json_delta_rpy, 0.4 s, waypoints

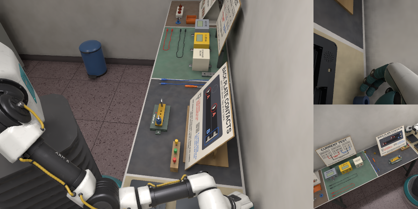R 539 -551 19, 12 -38 -92, 95 31 0, 35, tips 15 22 124, 24 72 125, 6 72 125, -10 40 66, -21 39 60. Base. Camera 189 -686 877, 30 64 -71, 88 -47 -5

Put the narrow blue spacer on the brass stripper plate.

{"arm": {"position": {"x": 0.7, "y": 0.3, "z": 0.2}, "rotation": {"roll": -0.2, "pitch": 0.2, "yaw": 0.4}, "grip": 0.24, "thumb": {"thumb_x": 0.0, "thumb_y": 5.2, "thumb_z": 0.0}, "index": {"index_x": 0.0, "index_y": -6.4, "index_z": 0.0}, "middle": {"middle_x": 0.0, "middle_y": -8.0, "middle_z": 0.0}, "ring": {"ring_x": 0.0, "ring_y": -0.4, "ring_z": -0.1}, "little": {"little_x": 0.6, "little_y": 0.1, "little_z": -0.3}}, "base": {"forward": 0.0, "left": 0.4, "turn_left": 0.0}}
